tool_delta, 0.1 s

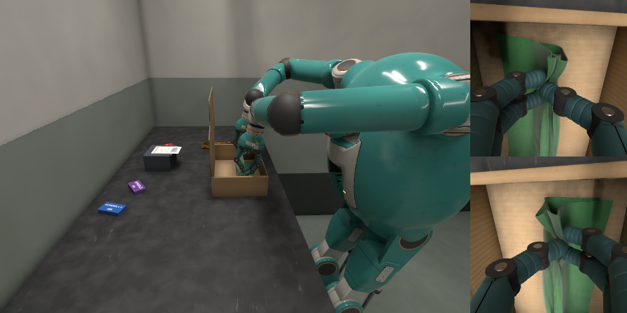R 22 421 973, -24 97 0, 97 24 5, 0, tips 0 9 140, 12 20 146, -12 20 146. L 35 424 800, -22 98 -1, -97 -22 -3, 0, tips 0 0 141, 12 -11 146, -12 -10 146. Base. Camera 495, 0 42 91, 100 -1 0

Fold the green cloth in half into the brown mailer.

R501482520511500500500t500502499i500493497m500494498 L500517521490499500500t500494497i500509496m500508497 B500500500
